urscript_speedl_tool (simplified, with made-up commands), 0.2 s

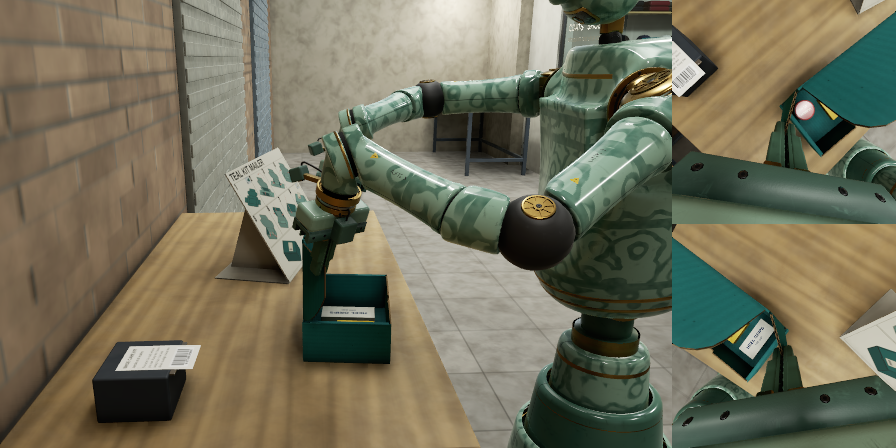R -11 333 1202, -26 93 -26, -73 -1 69, 2. L -28 331 906, -22 93 28, 81 1 59, 2. Base. Camera 525, 0 27 96, 100 0 0

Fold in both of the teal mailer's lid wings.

right: speedl(in_tool([0.008, -0.065, 0.001, -0.52, 0.01, 1.31]), a=5)
right: rq_move(254)
left: speedl(in_tool([0.006, 0.066, 0.002, 0.50, -0.01, -1.29]), a=5)
left: rq_move(255)
set_base([0.000, 0.000, 0.00])
